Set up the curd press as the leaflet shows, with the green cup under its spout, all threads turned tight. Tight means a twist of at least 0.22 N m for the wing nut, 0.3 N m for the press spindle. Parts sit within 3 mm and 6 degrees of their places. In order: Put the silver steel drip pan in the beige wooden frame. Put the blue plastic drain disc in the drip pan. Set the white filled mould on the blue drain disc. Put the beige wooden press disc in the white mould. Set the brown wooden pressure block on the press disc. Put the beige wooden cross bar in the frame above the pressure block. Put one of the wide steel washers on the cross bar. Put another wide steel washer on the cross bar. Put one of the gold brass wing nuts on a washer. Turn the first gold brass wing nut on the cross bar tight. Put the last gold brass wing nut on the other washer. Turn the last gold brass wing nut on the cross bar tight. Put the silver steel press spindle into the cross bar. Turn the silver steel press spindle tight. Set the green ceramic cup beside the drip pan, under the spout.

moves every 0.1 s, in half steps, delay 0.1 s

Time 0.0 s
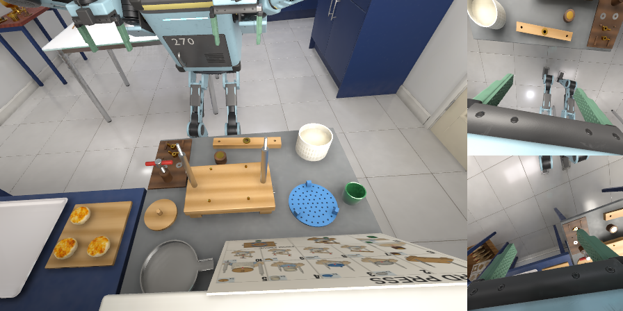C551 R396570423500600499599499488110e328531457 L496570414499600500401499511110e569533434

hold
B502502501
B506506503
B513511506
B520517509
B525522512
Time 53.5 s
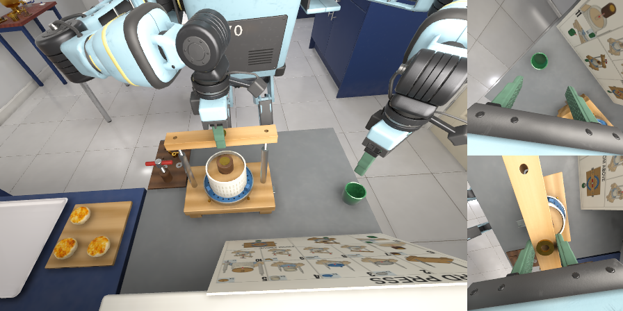C551 R484589336500600499502499400038e412545363 L571605326500600500419500442078e618542387

R501500498
R503500499
R502504501
R499508502
R500510500
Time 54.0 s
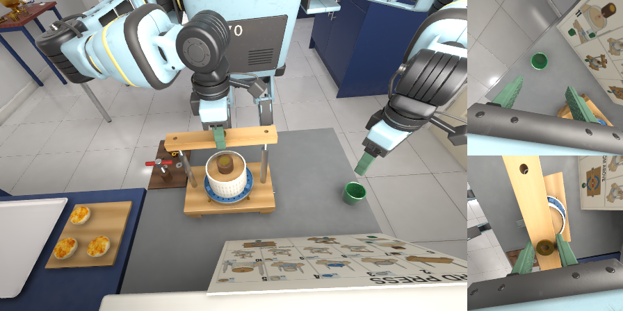C551 R484589336500600499502499400038e412546363 L571605326500600500419500442078e618542387

R500510500
R500510500
R500510500
R500510500
R500510500
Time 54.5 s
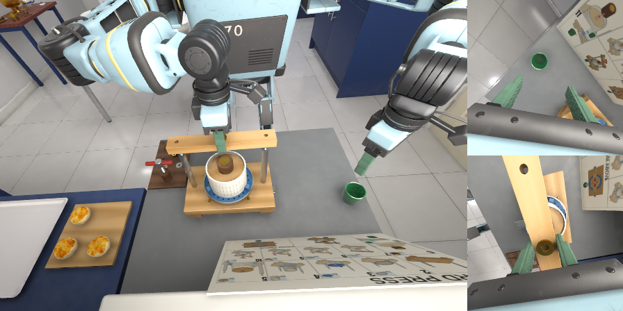C551 R484592336500600499502499400038e412547363 L571605326500600500419500442078e618542387

R500510500
R500510500
R500510500
R500512500
R500512500
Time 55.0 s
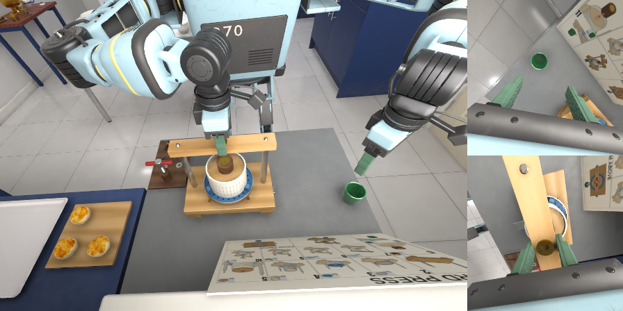C551 R484595336500600499502499400038e412549363 L571605326500600500419500442078e618542387

R500510500
R500508500
R500510500500500500515
hold
hold
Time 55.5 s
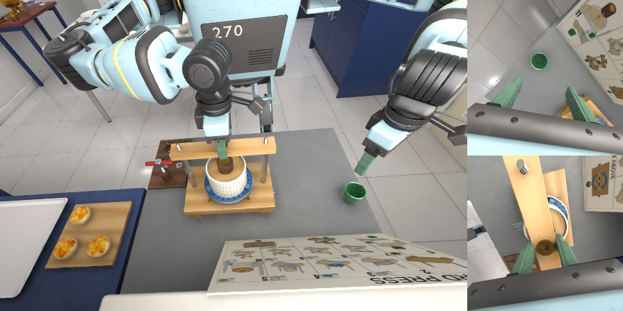C551 R484598336500600499502499400040e412550363 L571605326500600500419500442078e618542387

hold
hold
hold
R500480500
R499458502
R493448510500504500500
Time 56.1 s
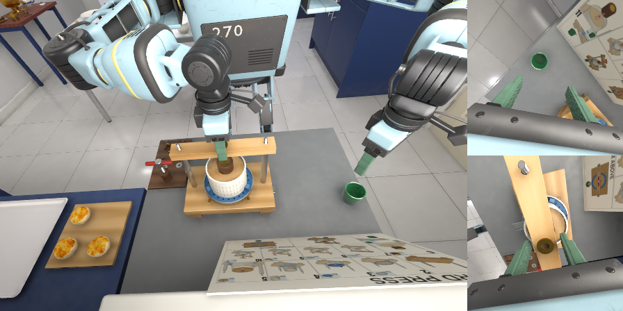C551 R484596336500600499502499400053e412550363 L571605326500600500419500442078e618542387

R481454522500510500484
R462470544500522500500
R441492565502532501500
R426516573502540501500
R418534572500546500500e412512551
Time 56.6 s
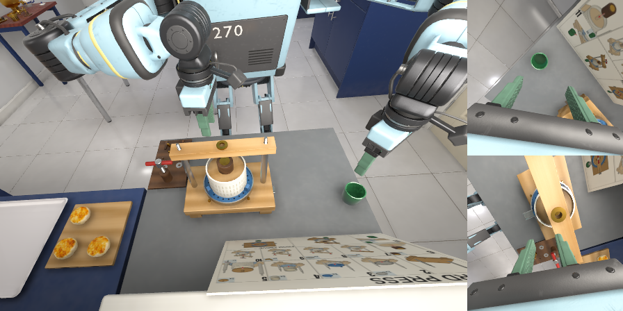C551 R474588348500600499483499401037e403546367 L571605326500600500419500442078e618542387

R413550563502548501500
R413560554502550501500
R412570545502548501500
R414574537502546501500
R418580530502546501500
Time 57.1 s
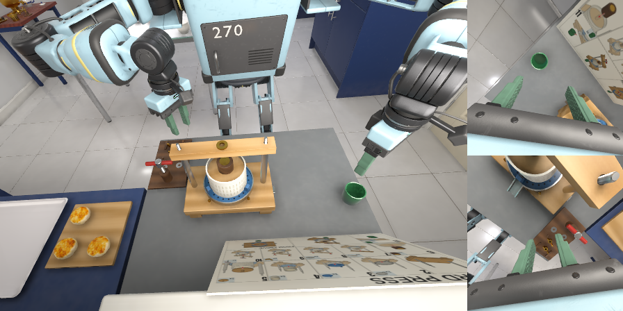C551 R450604363500600499442499419037e379552384 L571605326500600500419500442078e618542387

R423586523500544500500
R429590515500542500500
R432596508500540500500
R440598501500536500500
R448594498500532500500e488512525
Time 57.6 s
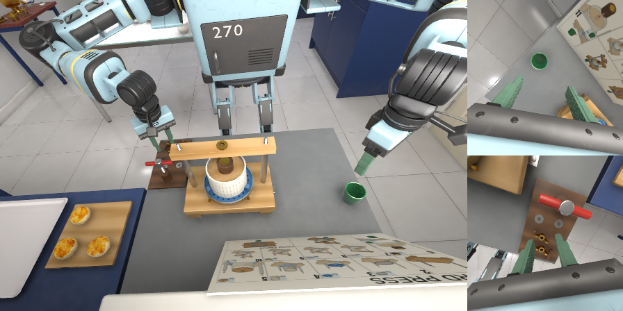C551 R430629367500600500414500449037e366557403 L571605326500600500419500442078e618542387

R461572497500526500500
R473548496499516502500
R488524497497508501500
hold
R500500500500500500500
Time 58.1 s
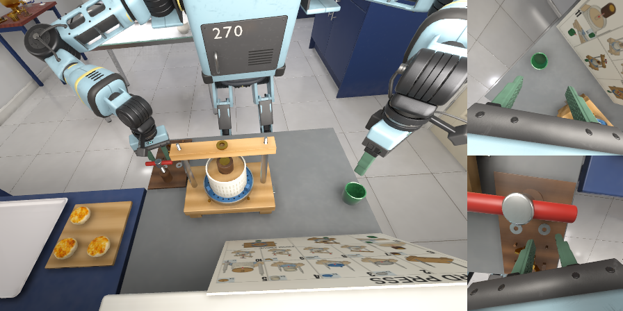C551 R423644366500600500407500464037e364560407 L571605326500600500419500442078e618542387

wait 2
R502502496
R503506495
R501508494
R501508494
R503508495
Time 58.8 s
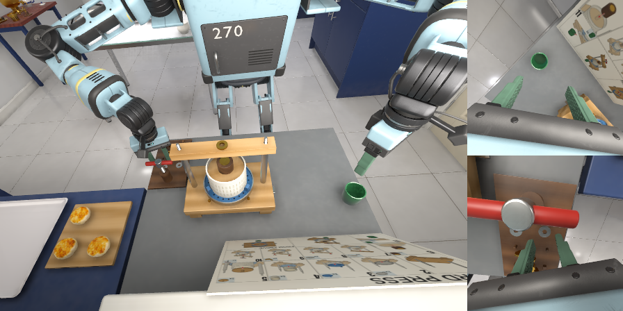C551 R423645365500600500407500464037e365560407 L571605326500600500419500442078e618542387

R503508495
R503508495
R503510495
R502510496
R499508497
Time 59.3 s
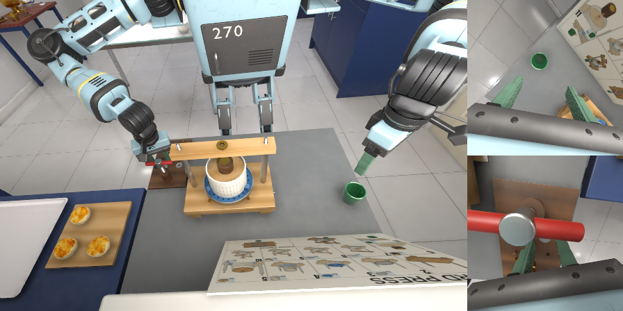C551 R424647364500600500407500464037e366562405 L571605326500600500419500442078e618542387

R499508497
R501510498
R502510501
R500508500
R500506500
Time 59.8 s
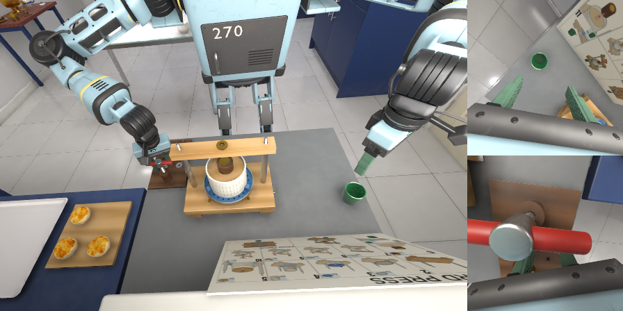C551 R424649363500600500407500464037e367563405 L571605326500600500419500442078e618542387

R500506500
R500500500
hold
hold
hold
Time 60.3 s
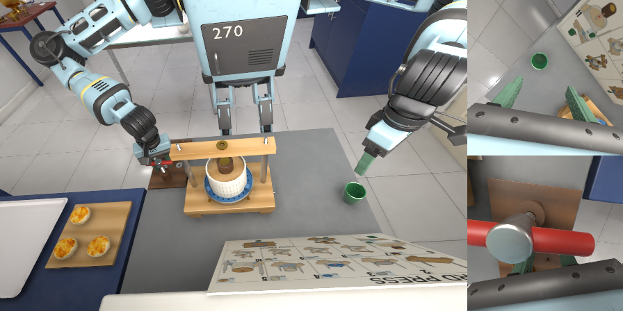C551 R424650363500600500407500464037e367563405 L571605326500600500419500442078e618542387

hold
hold
R500500500500500500463
hold
hold
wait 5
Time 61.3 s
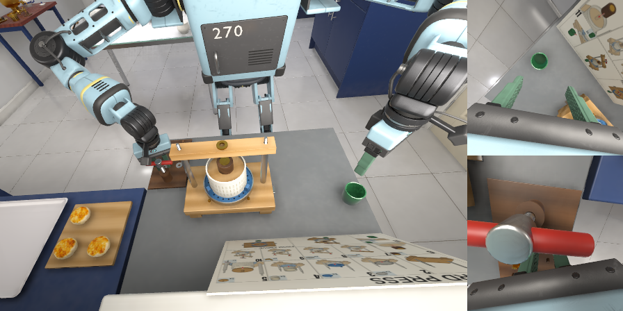C551 R424650363500600500407500464023e367563405 L571605326500600500419500442078e618542387

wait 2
R502476501500498500500
R506450505500494500500
R529428518501476498500
R552418531501456498500
R573416532500444500500
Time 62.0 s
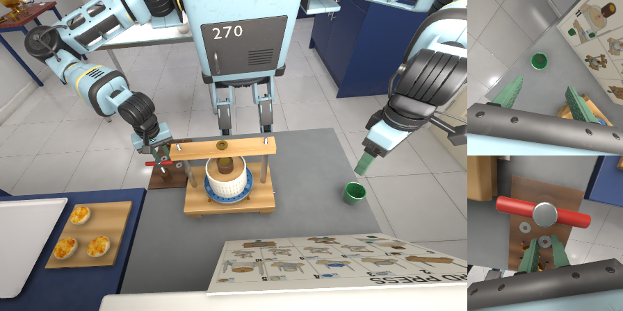C551 R426640365500600500410500456023e365560405 L571605326500600500419500442078e618542387

R589420527500444500500
R596422508502456501500e550498422
R596424488502470501500e567494410
R596426470500482500500e576492410
R595428463500490500500e584488416
